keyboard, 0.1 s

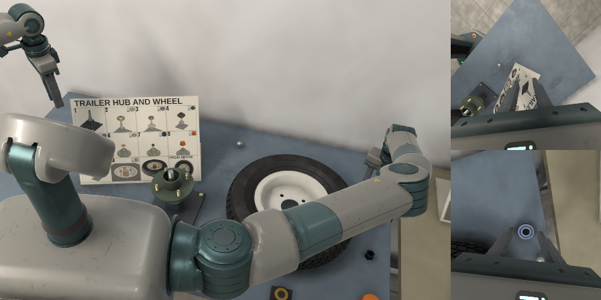R 509 1052 818, 0 100 0, 77 0 -64, 67. L -511 763 945, 0 100 -1, -61 1 79, 37. Base. Camera 1086, 0 72 69, 100 -1 0

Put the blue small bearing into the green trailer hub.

R> f2
